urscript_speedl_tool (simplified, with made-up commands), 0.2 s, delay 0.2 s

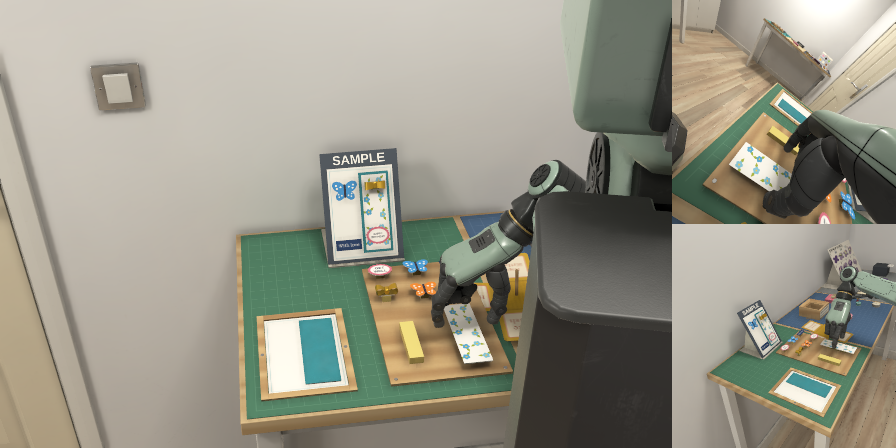R 197 835 981, -4 100 0, -99 -4 -12, 47, tips 20 11 149, 19 102 150, 8 52 89, -13 49 80. Camera 891, -1 55 84, 100 2 0

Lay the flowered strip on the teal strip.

speedl(in_tool([0.003, -0.001, 0.002, 0.00, 0.00, 0.00]), a=5)
rq_move(151)
set_thumb([0.000, 0.000, 0.000])
set_index([0.000, 0.000, 0.000])
set_middle([0.000, 0.000, 0.000])
set_ring([0.000, 0.000, 0.000])
